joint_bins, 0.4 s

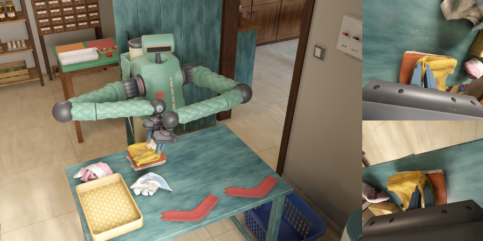R joints 115 61 -105 139 -86 104 -100, 516 -294 79, 7 -33 -94, 8 94 -33, 9. L joints 99 7 -90 97 103 -70 -95, 640 -299 80, -7 -33 -94, -6 -94 34, 8. Torso joints 448. Base. Camera 2075 -952 1282, -74 41 -54, 49 87 -1

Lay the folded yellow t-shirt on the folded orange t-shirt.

127 121 121 129 122 127 134 10 126 133 125 133 125 137 127 10 127 128 128 128
